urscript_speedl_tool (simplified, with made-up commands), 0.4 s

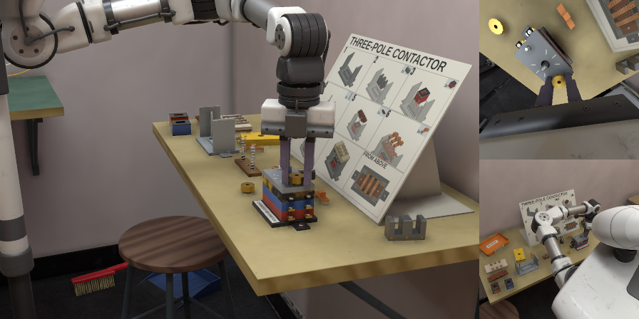R 91 345 924, 0 100 0, 98 0 -19, 23. Base. Camera 424, 0 32 95, 100 0 0

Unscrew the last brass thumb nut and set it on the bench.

speedl(in_tool([0.000, 0.000, 0.000, 0.00, 0.00, -0.07]), a=5)
rq_move(166)
set_base([0.000, 0.000, 0.000])
